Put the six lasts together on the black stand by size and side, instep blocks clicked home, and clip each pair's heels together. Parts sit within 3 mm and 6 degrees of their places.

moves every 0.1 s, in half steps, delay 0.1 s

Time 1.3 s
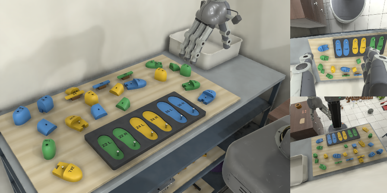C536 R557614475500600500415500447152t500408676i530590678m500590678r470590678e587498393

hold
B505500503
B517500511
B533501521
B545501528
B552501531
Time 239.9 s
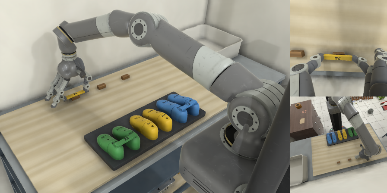C536 R425687504500600500424500435084t500443676i530611668m500550678r470611668e504588452

R525440486
R548442470i500495503r500499501
R564448461i500493504r500498501e561394499
R572460455
R578470452
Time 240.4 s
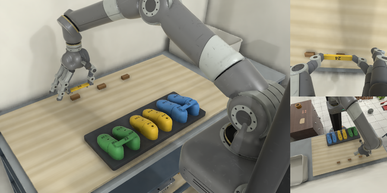C536 R434673499500600501424500435084t500443676i530603673m500550678r470607671e513568451

R590470446t500519499i500497501r500498501
R599472439
R601476438i500498501r500497502
R601480438i500497501r500497501
R601482438
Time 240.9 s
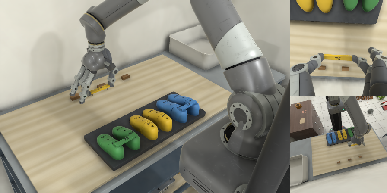C536 R459665484499600501424500436084t500443676i530597675m500550678r470604673e532542444

R601486438
R601488438498500500500r500496502
R601492440
R603494438t500520498r500495502
R601498438
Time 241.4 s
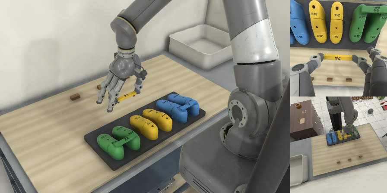C536 R487662467499600501424500436084t500443676i530594676m500550678r470599675e550525429

R599504439
R594512443t500519499m500471495r500499501
R580522452
R558530464
R532536482
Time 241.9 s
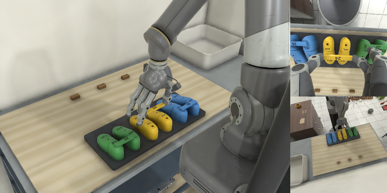C536 R514664452499600501424500435084t500443676i530594676m500550678r470596676e561516413

R511534494
R502520498
hold
hold
hold
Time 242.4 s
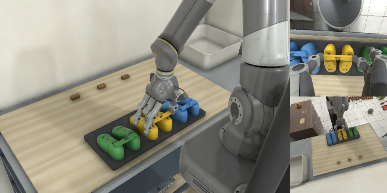C536 R518670449499600500424500435084t500443676i530594676m500550678r470595677e560518417

R498500500502500500500
R499502496502500502500
R499504494501498504500
R500506498
R500508500
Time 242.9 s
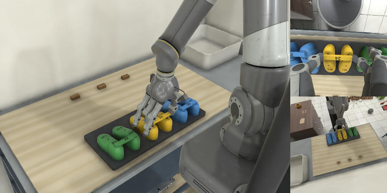C536 R518671449498600501424499435084t500443676i530594676m500550678r470595677e560517416

R500510500
R500510500
R500510500
R500508500
hold
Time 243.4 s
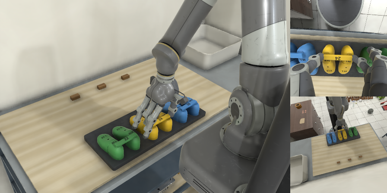C536 R518673449497600501424499435084t500443676i530594676m500550678r470595677e559519419

hold
Rt500512499m500482498
Rt500502500m500497500
Rt500499500m500501500
Rt500497500m500502500
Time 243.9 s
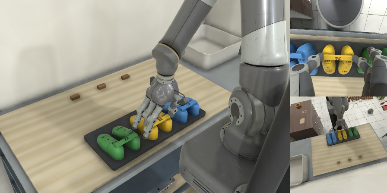C536 R517674449497600501424499435086t500442676i530594676m500551678r470595677e559519419

Rt500496501m500503500
Rt500496501m500503500
Rt500496501m500503500
Rt500499500
Rt500497500i500514493m500509500r500513493
Rt500496499i500517491m500509500r500517491
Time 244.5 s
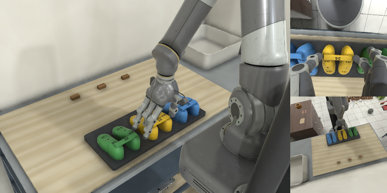C536 R518674449497600501424499435095t500437677i530594676m500555678r470595677e559519419

Rt500496499i500517490r500517490
Rt500498499i500516489r500513491
Ri500514489r500508494
Ri500511492r500508494
Ri500506495
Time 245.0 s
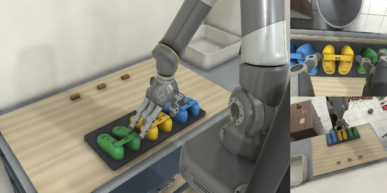C536 R518674449497600501424499435107t500433676i530618662m500564678r470614666e559519419

R500492498t500500499r500505496
R500470498t500499500i500501499r500505496
R493448493r500505496
R477436481r500504496
R459432468r500503497
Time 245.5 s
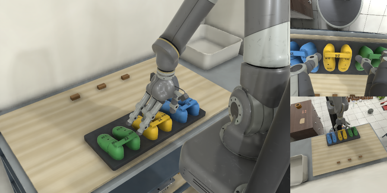C536 R517668448497600501424499435108t500433676i530624657m500564678r470621660e561516413

R442434452498500498500
R430440442
R422450436
R426458441
R434466449498500500500
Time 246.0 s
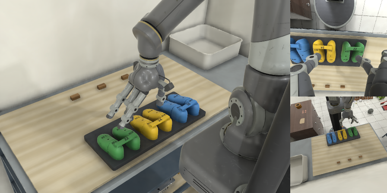C536 R501651434498600502424500435108t500433676i530625657m500564678r470624657e562513395

R447476457
R458484466498500500500
R470488476
R486494489
hold
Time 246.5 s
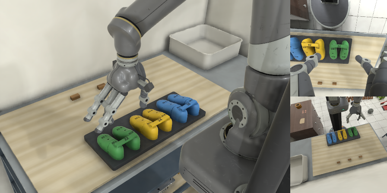C536 R488644423499600501424500435108t500433676i530625657m500564678r470624657e560513395

hold
hold
hold
hold
hold
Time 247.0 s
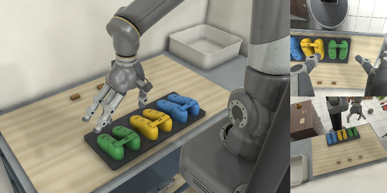C536 R487644423499600501424500435108t500433676i530625657m500564678r470624657e560513395

hold
hold
hold
hold
hold
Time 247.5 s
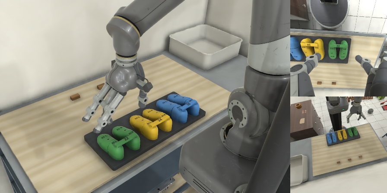C536 R487644423499600501424500435108t500433676i530625657m500564678r470624657e560513395

done
